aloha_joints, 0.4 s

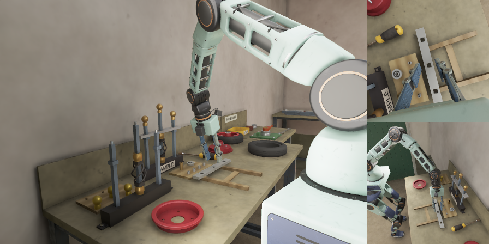R joints 2 50 -25 89 1 35 63, 568 -277 73, 5 -34 -94, -99 -16 1, 44. Torso joints 392. Base. Camera -63 459 369, 73 -67 -15, -68 -74 -3
[0.041, 0.877, -0.429, 1.548, 0.010, 0.609, 1.106, 0.32, 0.392, 0.000, 0.000, 0.000]

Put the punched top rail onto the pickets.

[0.046, 0.937, -0.420, 1.543, 0.022, 0.558, 1.117, 0.32, 0.392, 0.000, 0.000, 0.000]
